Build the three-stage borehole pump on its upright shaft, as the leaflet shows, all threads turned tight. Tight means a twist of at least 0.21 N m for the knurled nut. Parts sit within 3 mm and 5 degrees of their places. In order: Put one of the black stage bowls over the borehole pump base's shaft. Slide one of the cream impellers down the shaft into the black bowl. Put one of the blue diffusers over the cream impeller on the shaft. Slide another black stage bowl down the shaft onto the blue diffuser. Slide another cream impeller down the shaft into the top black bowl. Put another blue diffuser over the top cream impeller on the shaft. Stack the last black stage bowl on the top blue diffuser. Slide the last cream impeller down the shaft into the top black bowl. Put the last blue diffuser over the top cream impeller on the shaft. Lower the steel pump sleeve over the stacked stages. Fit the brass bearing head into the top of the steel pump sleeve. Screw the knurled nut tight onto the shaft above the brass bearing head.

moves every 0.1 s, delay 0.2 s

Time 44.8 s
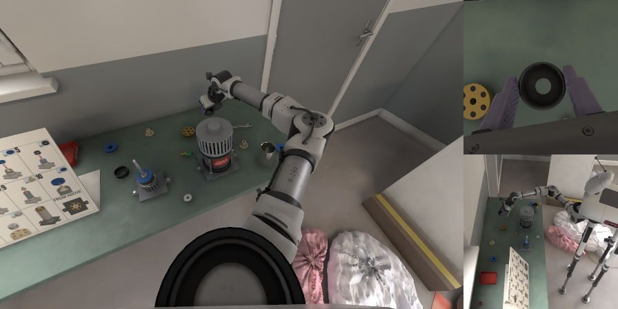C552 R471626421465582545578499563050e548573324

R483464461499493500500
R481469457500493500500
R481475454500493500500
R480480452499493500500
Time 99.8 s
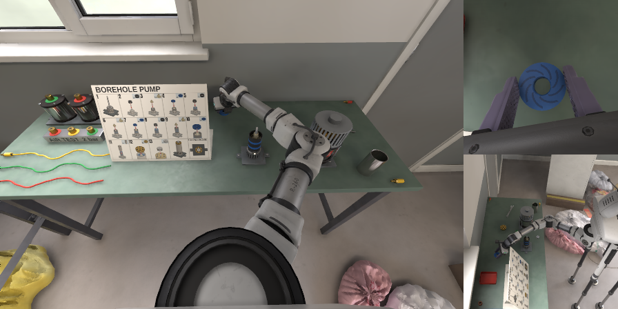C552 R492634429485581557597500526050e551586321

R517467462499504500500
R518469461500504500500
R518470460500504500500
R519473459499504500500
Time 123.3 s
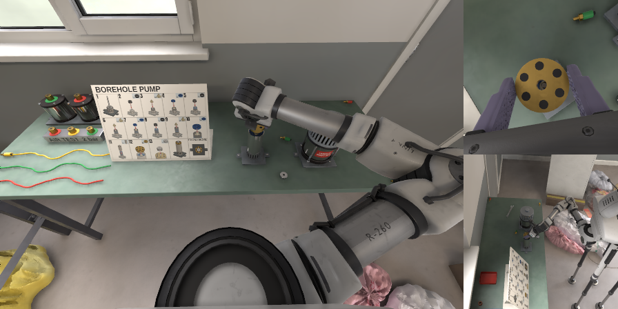C552 R524606370523581553591501460058e581560282

R500505499
R500505500
R500505500
R500505500
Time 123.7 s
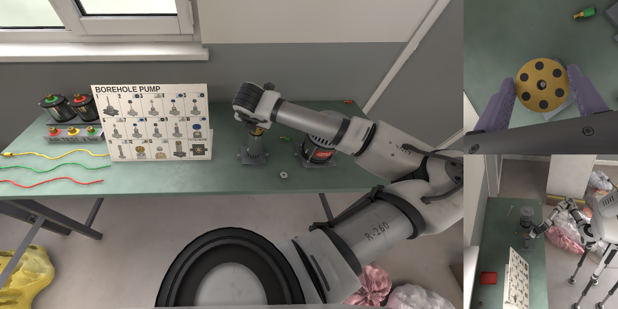C552 R524608370523581553591501460058e582561282

R500504500
R500504500
R500504499
hold
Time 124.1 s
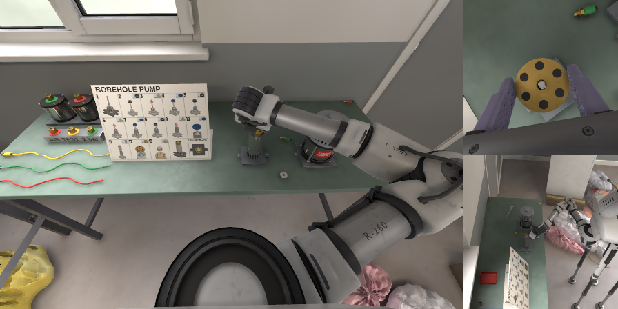C552 R524611370523581553591501460058e582562282

hold
hold
R500501500500500500517
hold
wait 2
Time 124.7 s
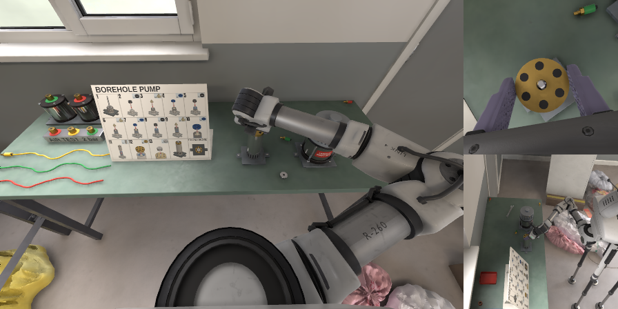C552 R524611370523581553591500460058e582562282

hold
hold
R499498497499499501500
R496490488498497501500
R496485480497495501500
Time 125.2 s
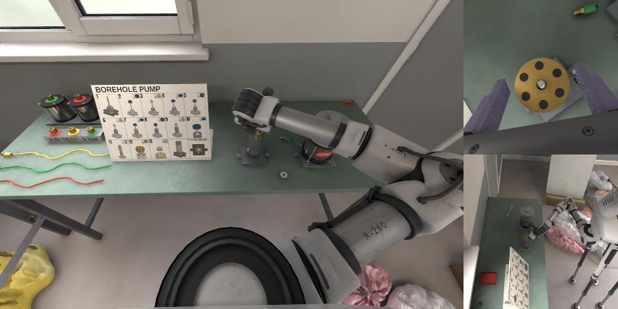C552 R524612370523581553591501460075e582563282

R500489476494491502500
R506499477491488503500
R512508481490486503500
R515515484490485502500
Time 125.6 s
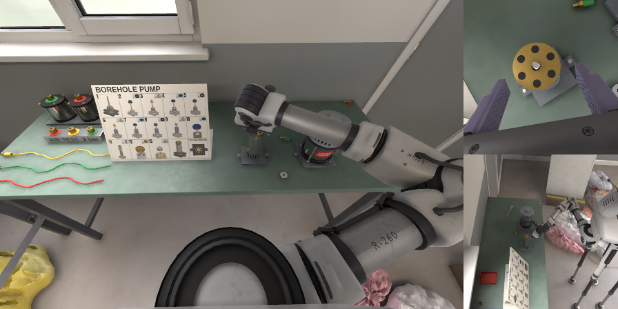C552 R523607362517585551594501467075e584561276

R517519487490485501500
R519521488489485501500
R519522488489485500500
R519521489489485500500
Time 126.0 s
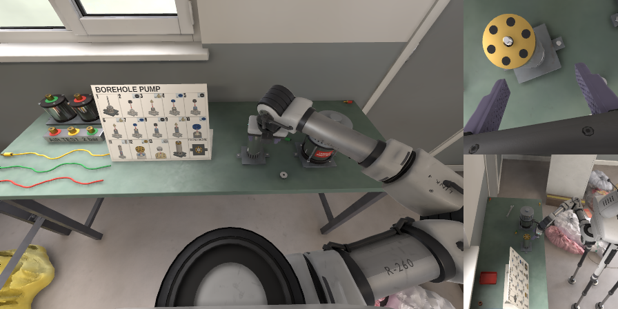C552 R529613355504592540599500488075e588566265

R520521489489485499500
R520521488489486498500
R520521487489486498500
R520520488490485497500
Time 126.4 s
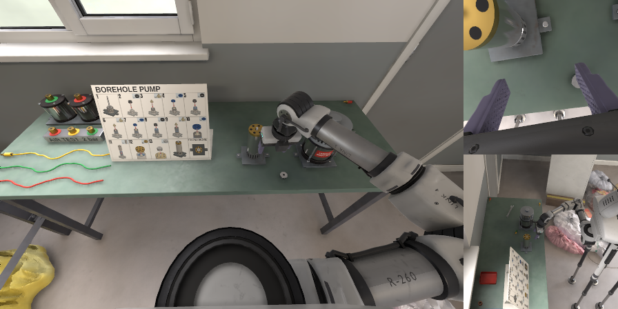C552 R537622350497597525599500511075e589570260

R521520489490485497500
R520519489490486497500
R516516491492489497500
R511511494495492497500
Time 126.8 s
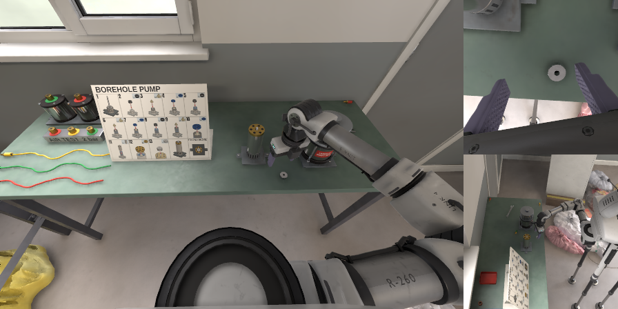C552 R546631345497600509595500532075e589572259

R506505497
hold
hold
R499509500500500499469
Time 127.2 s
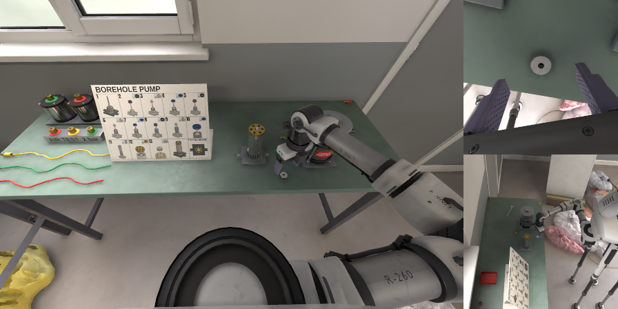C552 R551636342500600500590500544075e589572260

R499519499
R500524499
R500524500
R500519500
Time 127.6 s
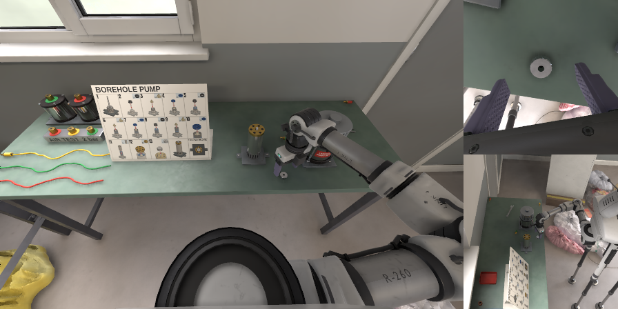C552 R551640342501600500590500544070e589574260

R500514500
R500507500
hold
hold
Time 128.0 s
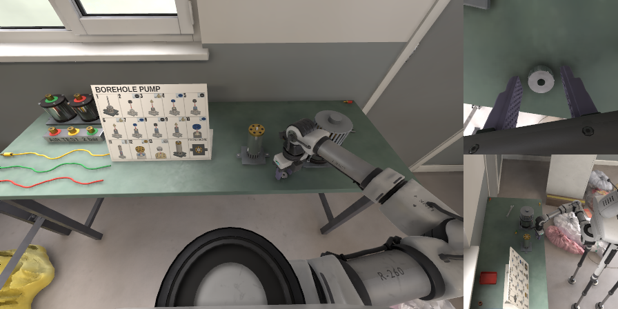C552 R551648342501600500590499544044e589578260

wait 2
R500500500500500500460
R500500500500500500460
R500500500500500500460
R500500500500500500462
hold
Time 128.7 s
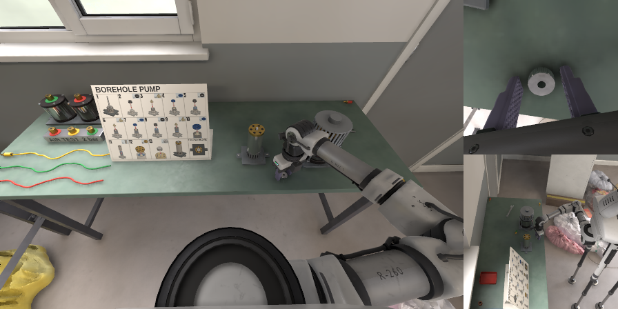C552 R551649342501600500590499543037e589578260

hold
R500497500
R499486501500497500500
R497473503500494500500
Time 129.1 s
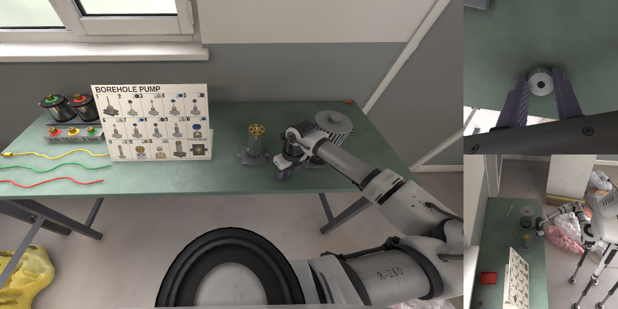C552 R551649342501600500590499543027e589578260

R494466506500489500500
R490465509499485500500e498487511
R488467511499483500500e497488514
R488470511500482500500
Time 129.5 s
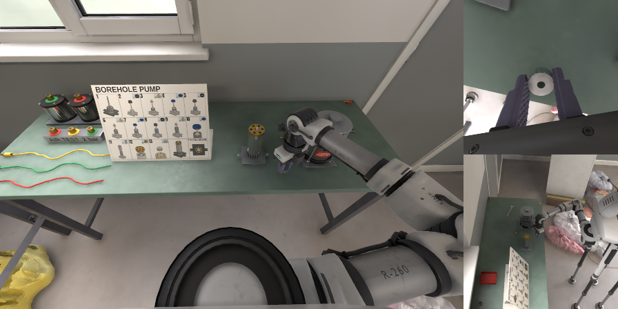C552 R549637343501600500584499554027e589573262

R488471511500482500500
R488470511500483500500
R488471511500483501500
R488471511500483501500
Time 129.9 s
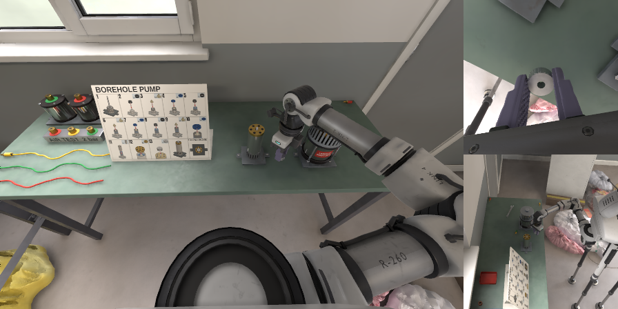C552 R544624348501600500567500574027e587567268

R487472511500483500500
R487473512500482499500
R486476513500482500500
R485479514500483500500
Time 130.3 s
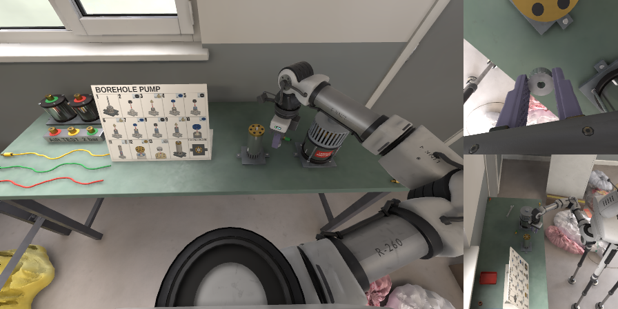C552 R539611353500600500545500589027e585562274

R483483516500483500500
R482486517500483500500
R480490518500483500500
R480493518500483500500
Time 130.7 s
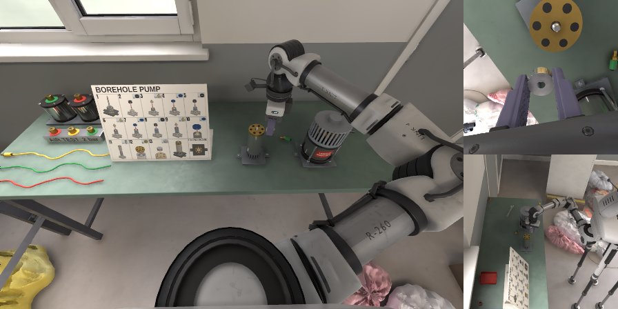C552 R532603360500600500520500598027e581558283

R483496516500486500500
R487498513500490500500
R492500507500495500500
hold
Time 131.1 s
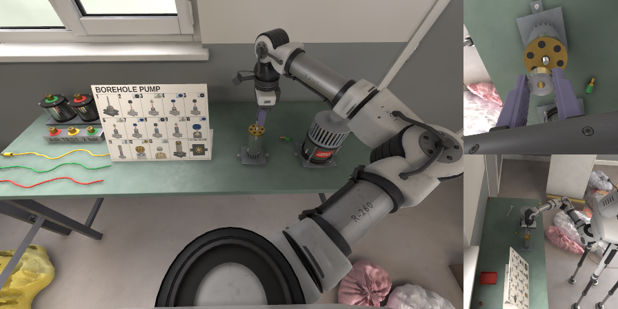C552 R524600367500600500498500600027e575557293

hold
hold
R501506500
R501512501501500501500
R501513501
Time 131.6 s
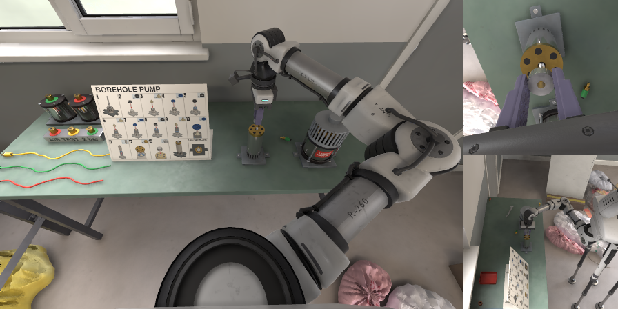C552 R523600368500600500495500600027e574557295

R500511500
R500507500
hold
hold
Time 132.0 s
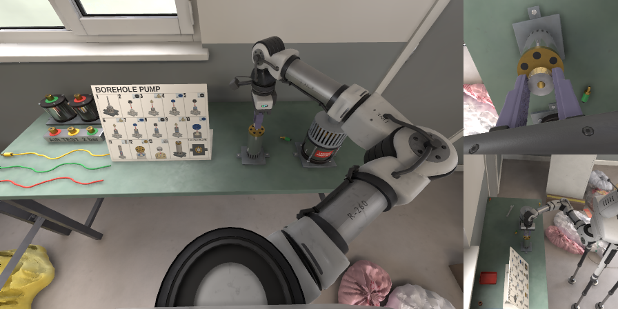C552 R523605368499600501495499600027e575560295

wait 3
R500500499
R500501499
R500504500
R500505500
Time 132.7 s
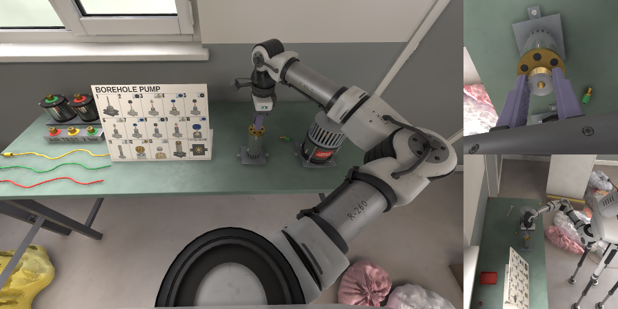C552 R523606368499600501495499600027e575560294

R500506500
R500506500
R500506500
R500500500
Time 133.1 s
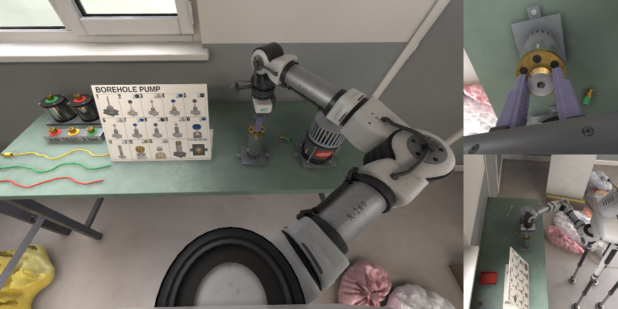C552 R523608368499600501495499600027e575561294

hold
hold
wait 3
R500501500500504500500
R500502500500511500500
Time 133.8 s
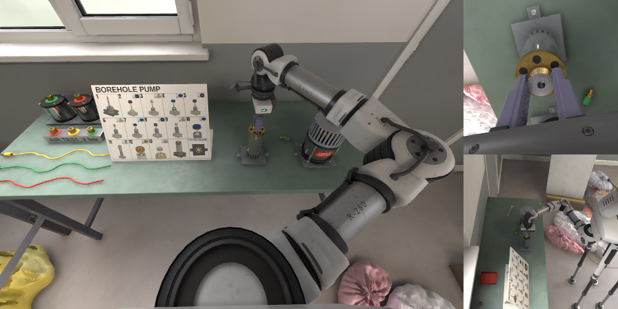C552 R523608368499600501495499600026e575561294

R500502500500528500500
R500502500500545500500
R500502499499553500500
R500502499499555501500
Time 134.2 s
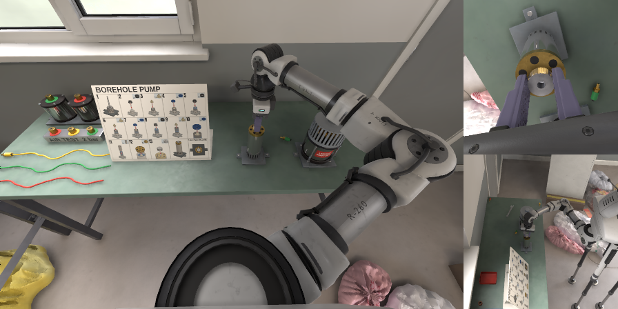C552 R523608368499600501515499599026e575560294

R500502499500555501500
R499502499500555501500
R499502498499556501500
R499502498499556501500
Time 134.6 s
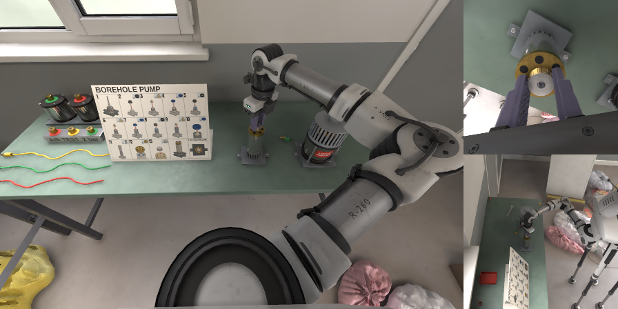C552 R523608369500600501581499558026e575556293

R499502498499555501500
R498502498499555501500
R498502498499555502500
R498502498499555502500e498493499
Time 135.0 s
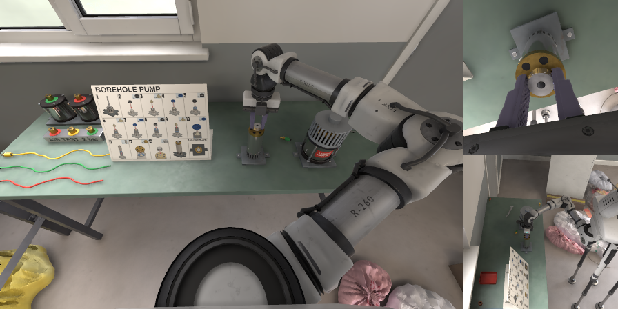C552 R524608369500600502598500480026e574550292

R497502498499556501500e501504501
R497502498500556501500
R497502499500555501500e501503500
R497502499500555501500e502505500
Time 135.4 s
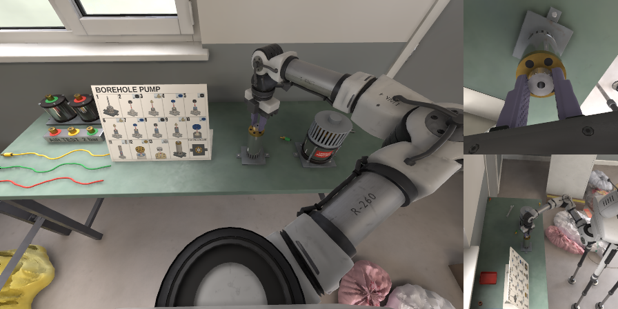C552 R524608368500600501552501415026e573547292

R497502499500555502500
R497502499500551502500
R497499500500532501500
R497497500500512500500
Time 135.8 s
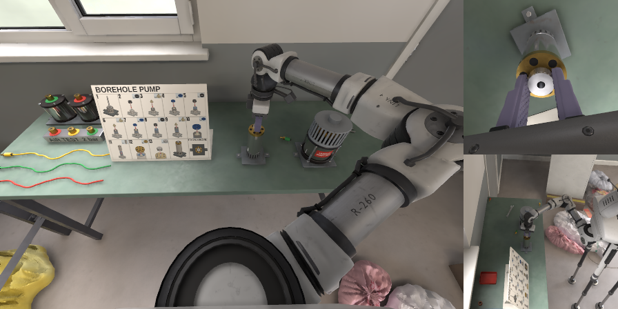C552 R524608368500600501473501404026e573547292

hold
hold
R500499500500500500500
hold
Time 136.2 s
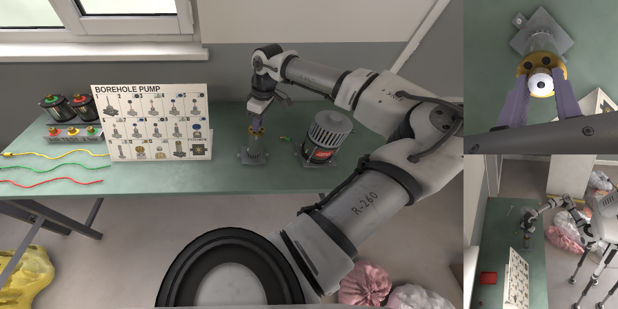C552 R524608368500600501447501415026e572544291

hold
hold
R500500500
hold
hold
hold
R500500500500500500511
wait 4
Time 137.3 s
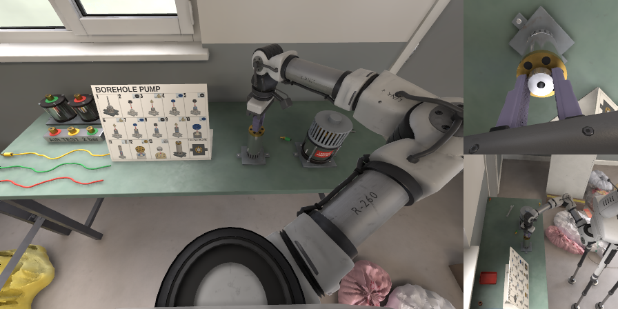C552 R524608368500600501447501415027e572544291

R499499500500487500500
R498498500500466500500
R498498500500452500500
R499499500500448500500
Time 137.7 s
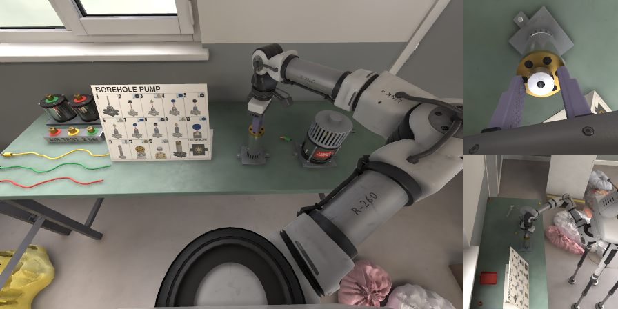C552 R524608368500600501460501408037e572545291

R500500500500447500500
R500500500500447500500
R500500501500447500500
R500500500501447499500e503515503
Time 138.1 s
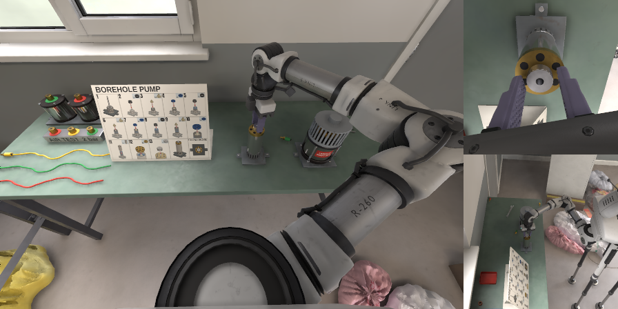C552 R523608368499600500535501406037e574550292

R499500500501448499500
R500501500500448500500
R500500500500447500500
R501501500500447499500
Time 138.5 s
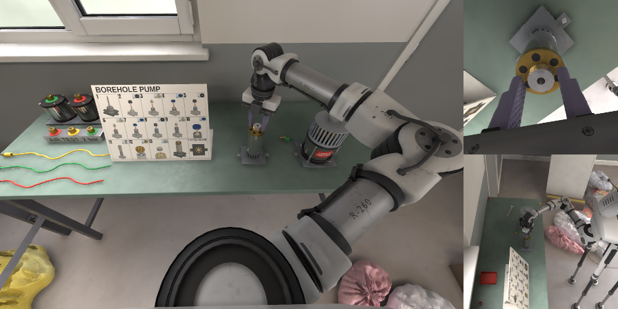C552 R523608368500600501591501459037e575556293

R500500500500448499500
R500500500500448500500
R500500500500447500500
R500500500500447500500
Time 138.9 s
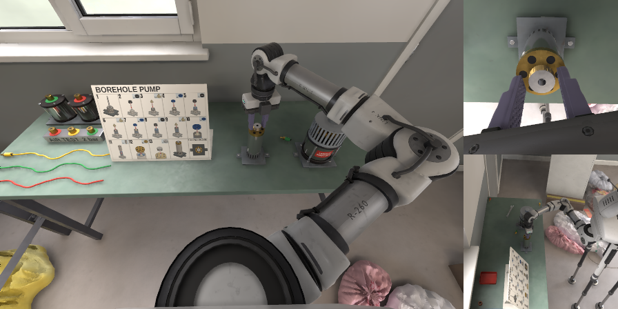C552 R523608368500600501594500535037e575560294

R500500500500448500500
R500501500501448499500
R500501500501447499500e500512503
R500500500500447500500e500497499
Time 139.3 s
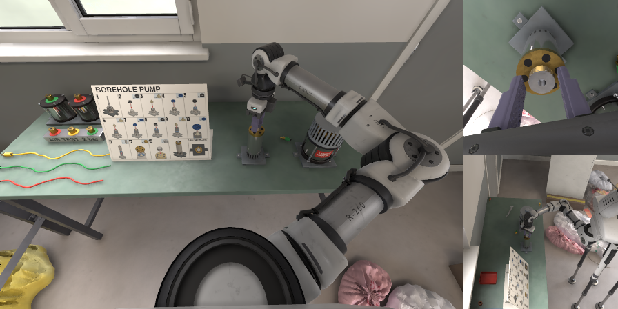C552 R523608368499600501541500591037e576563295

R500500501500447500500
R500499500500448499500
R500501500500448499500
R500501500500447500500
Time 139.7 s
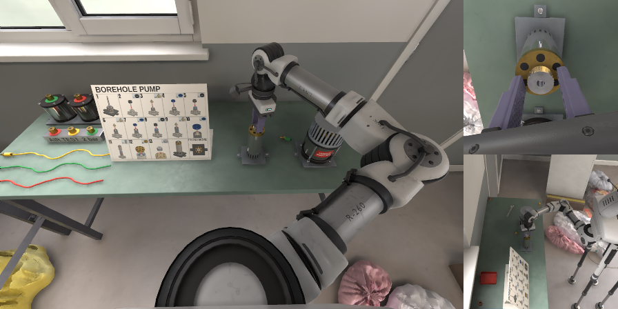C552 R523608368499600501464499593037e576564295

R500500500500447500500e500496499
R500500500500447499500e499490499
R500500500500448499500
R500500500500448500500
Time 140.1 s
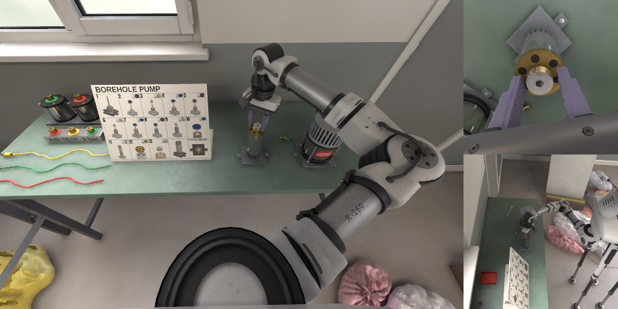C552 R523608368499600501409499541037e576565295

R500500500500461500500
R500500500500482500500
hold
hold
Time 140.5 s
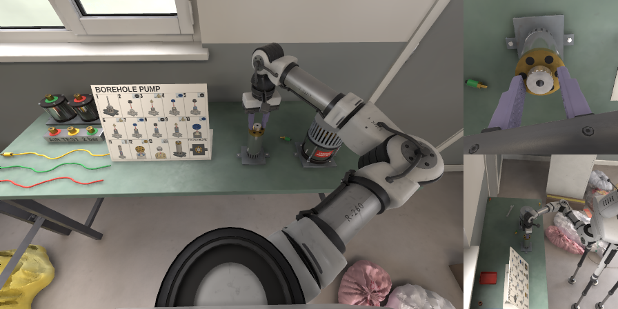C552 R523608368499600501402499479037e576565295

R500500500500500500463
hold
hold
hold
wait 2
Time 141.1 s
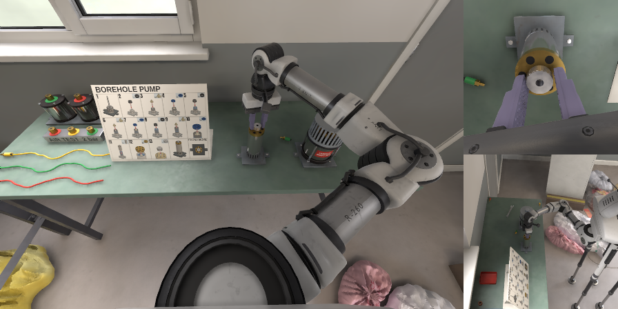C552 R524608368499600501403500478027e576565295

R499500500500505500500
R499500500500524500500
R499500500500543500500
R499500500500552501500
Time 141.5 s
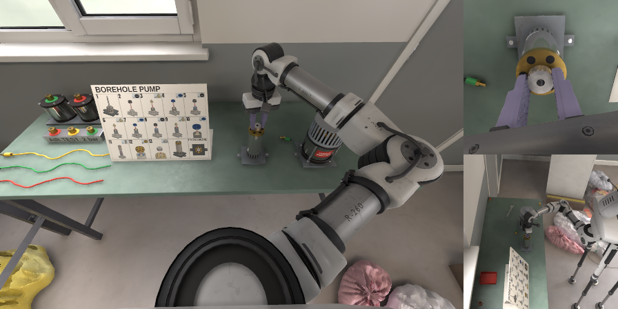C552 R523608368500600501402500480026e575565295

R499500500500553501500
R499500500500553501500
R499500500500553501500
R498500500500553501500
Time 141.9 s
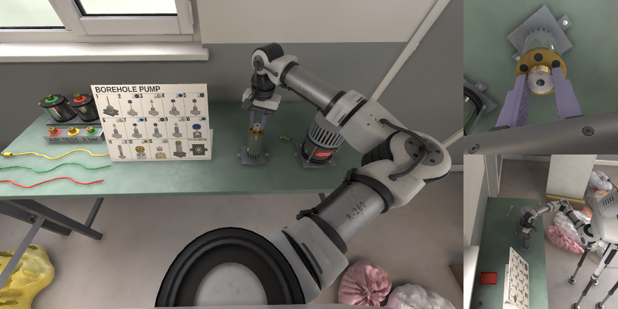C552 R524608368500600501412500548026e575562295

R498500500500554501500
R498500500500554501500
R498500500500553501500
R498500500501553501500
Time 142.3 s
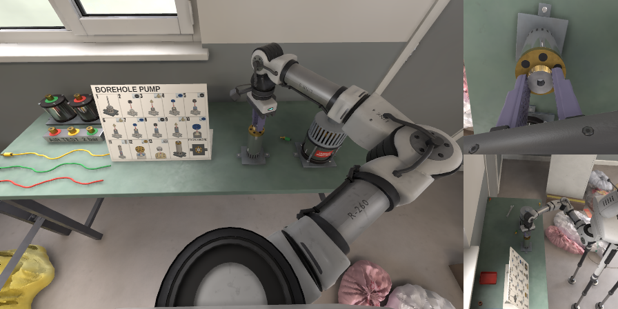C552 R524608368500600500472500596026e575558294

R498500500501553501500
R498500501500553501500
R498500501500554501500
R498500501500554501500
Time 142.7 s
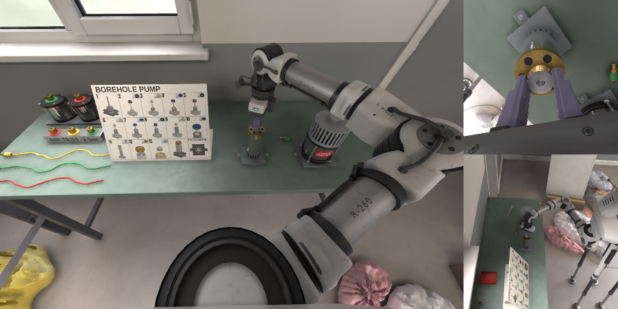C552 R524608368500600501548499588026e574553293

R498500501500553501500
R499500501501553501500e499497500
R499500501501553501500
R499500501500553501500e499495499
